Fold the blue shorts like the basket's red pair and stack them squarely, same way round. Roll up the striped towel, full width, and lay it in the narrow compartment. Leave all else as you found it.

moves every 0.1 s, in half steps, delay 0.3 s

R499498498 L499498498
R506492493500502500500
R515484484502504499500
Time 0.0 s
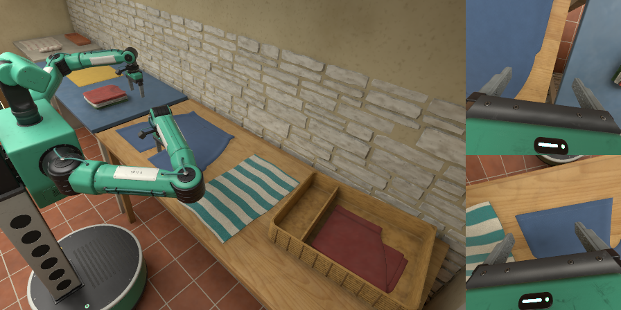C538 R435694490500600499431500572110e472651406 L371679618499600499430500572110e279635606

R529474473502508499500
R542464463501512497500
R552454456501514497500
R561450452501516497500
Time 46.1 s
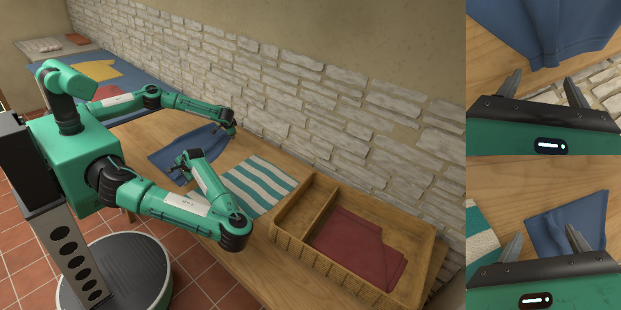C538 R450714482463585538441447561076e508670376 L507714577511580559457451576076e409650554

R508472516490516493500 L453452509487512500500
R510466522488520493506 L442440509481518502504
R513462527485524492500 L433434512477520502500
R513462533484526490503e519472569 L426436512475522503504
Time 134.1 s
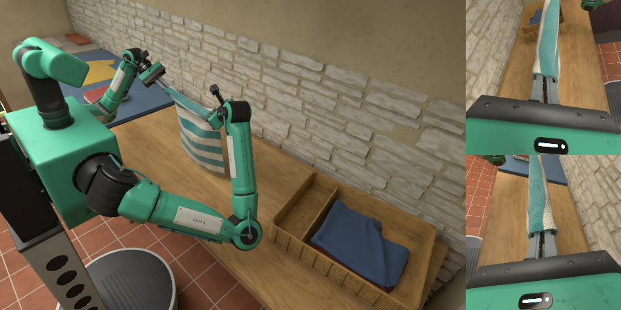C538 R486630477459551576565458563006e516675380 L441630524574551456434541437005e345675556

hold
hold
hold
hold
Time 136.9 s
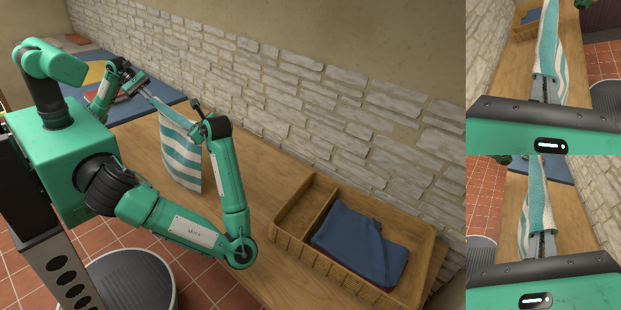C538 R473637464459550576565458563006e512681368 L428636512574551456434542438005e333681553

R534548530 L533546533
R535550532 L534548535
R535548532 L533548533
R534550530 L533550533
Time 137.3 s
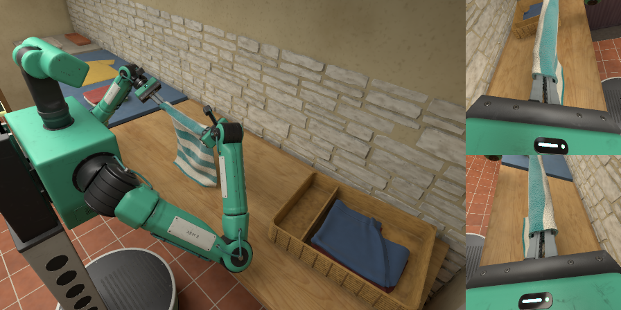C538 R482647472459550576565458563006e509687369 L436647520574551456434542438005e333686550

R533552529 L533552533
R533552529 L530550532e509524482
R534552530 L530550532
R534550530 L533550533
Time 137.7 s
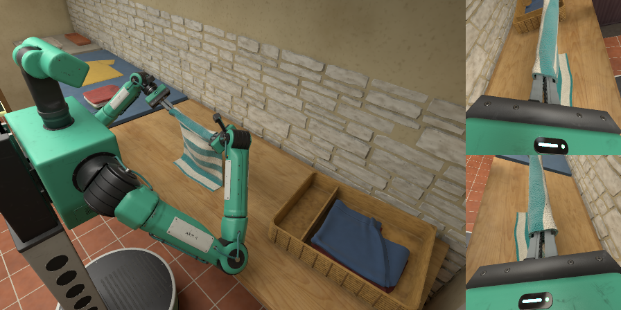C538 R489658479459550576565458563006e505691369 L443658527574551456434542438005e334691547

R534548530 L533550533
R535548532e488516521 L533548533
R535548532e487516524 L531548534
R535550532 L534548535
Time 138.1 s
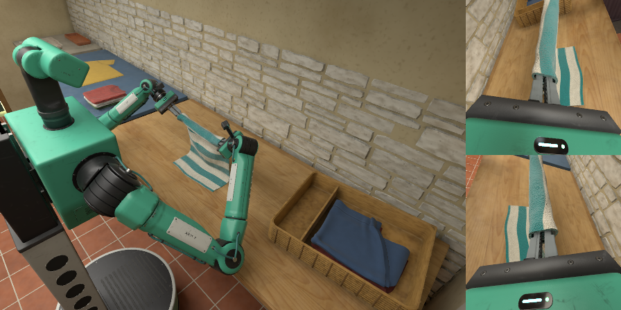C538 R496669486459550576565458563006e503695370 L451669534574551456434542438005e336695544

R535548532 L534548535
R537548531 L534546535
R535548532 L534546535
R535548532 L534548535
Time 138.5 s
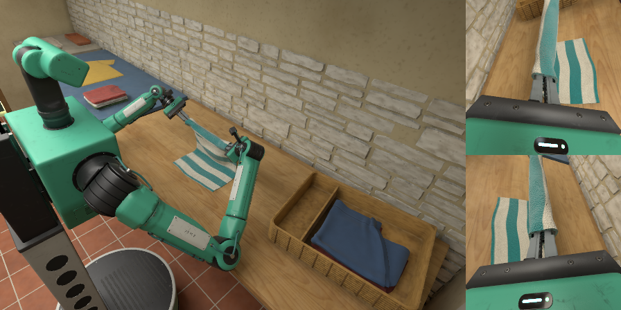C538 R504680494459550576565458563006e500698375 L458680541574551456434542438005e339697542

R537546531 L534548535
R537546531 L534546535e535508490
R537546531 L534544535
R535548532 L534546535
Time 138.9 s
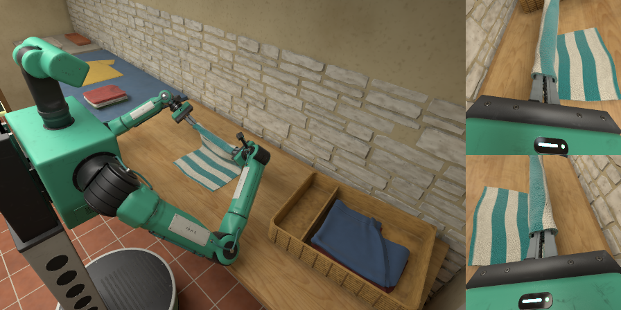C538 R511691501459550576565458563006e499699380 L465691548574551456434542438005e345698540

R537546531 L535546537502498499500
R535544532 L531544534
R533540529 L530542532
R526532523 L525532526
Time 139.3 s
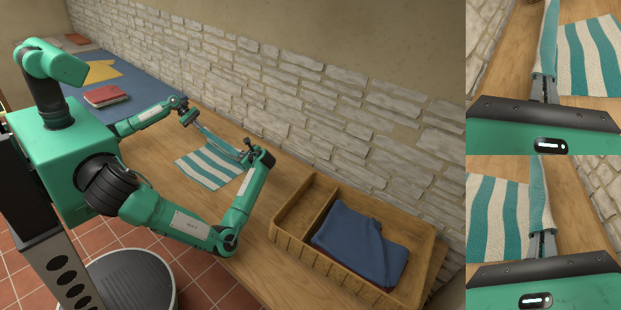C538 R519702508459550576565458563006e499699387 L473701556574551456434542438005e352699539

R520522515 L517522518
R510508507 L506508508
R503500501
Re494502507 L496496502
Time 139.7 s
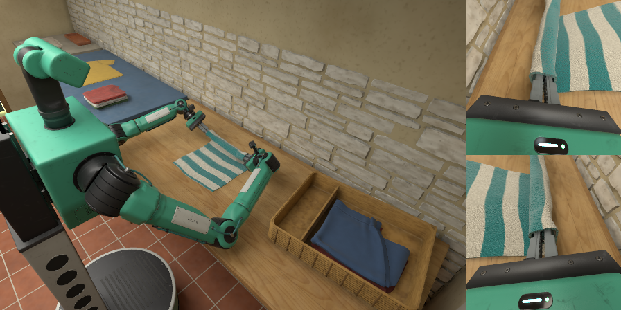C538 R525710514459550576565458563006e498698394 L479710562574551456434542437005e359698538

R498496496500502500500
hold
R501496497
R501498497
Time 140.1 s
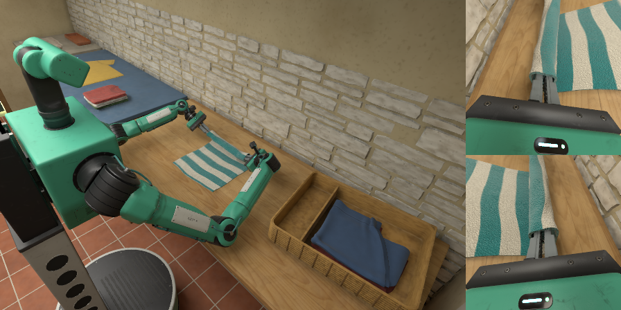C538 R526711515459550576565458563006e498698396 L480711562574551457434542437005e360698538

R502502499499500498500 L500502500
R504506500498502496500 L502506504503498501500
R506512504496504495500 L504514505504496503500
R507518506496504495500 L505518506506496504500
R508520507496504495500 L506522508507496506500
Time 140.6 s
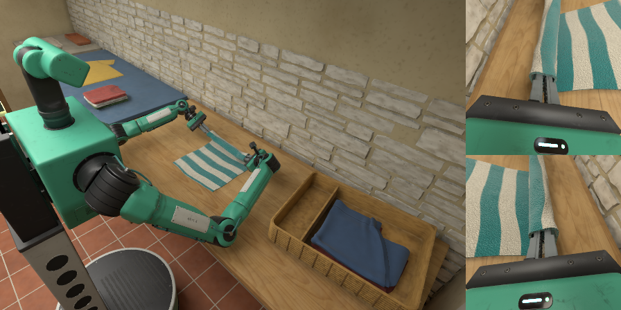C538 R526712515459551576565458563006e498698396 L480712563574551457434542437005e361697538

R507520506495504494500 L506520508507496506500
R506516504496502495500 L505516506
R505512502496502497500 L504512503504498503500
R503506501 L501506502
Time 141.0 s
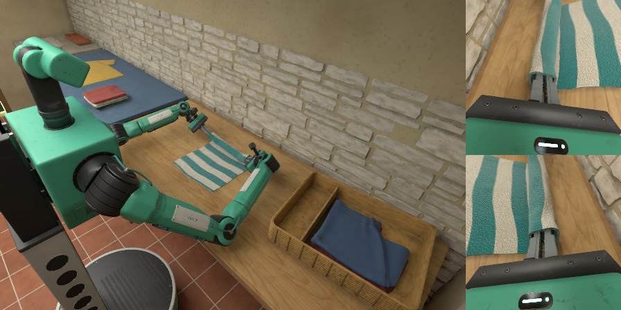C538 R527716517463554576566458563006e498698398 L482716564574555460435542437005e362697538

hold
hold
hold
R502496499499500498508 L500498500502500499510
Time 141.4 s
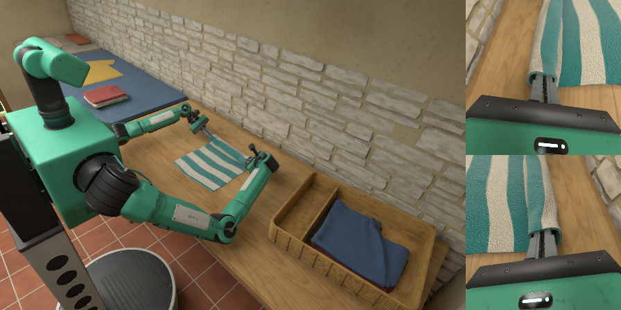C538 R529719518465557575565458563006e498697399 L483719565573557462434542437005e363697538

L501498502
R500496500
L499496498500500500497
R500494496 L496494500
R505494491 L493492503
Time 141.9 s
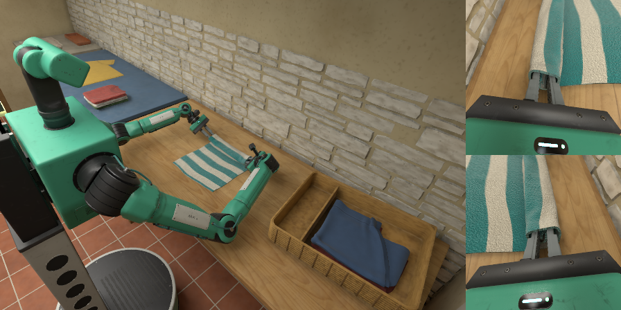C538 R529719518465557574565458563014e498697399 L483719566573557462434542437015e363697538

R507492488 L488492508
R508490485 L485490509
R511488482 L481490511
R513488481 L482488513500500500503
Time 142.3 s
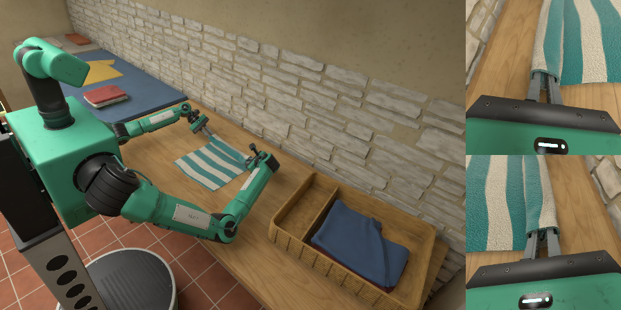C538 R530718517465557574565458563014e498697398 L483718566573557462434542437012e363696539

R514488478 L480488514e496498502
R514488478 L478486515
R512488479 L480488514
R513488481 L482490513
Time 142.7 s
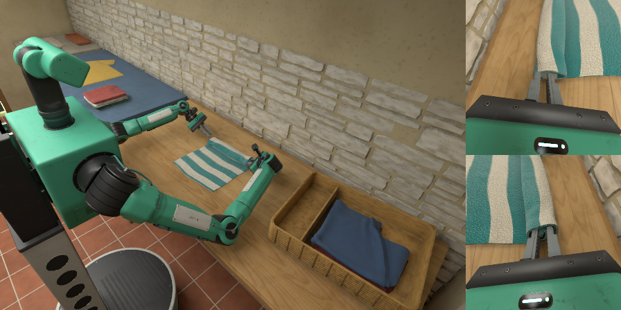C538 R532717514465557574565458563014e500696396 L479717569573557462434542437015e361696540

R510490484 L485492511
R507492488 L488492508
L493494503
hold
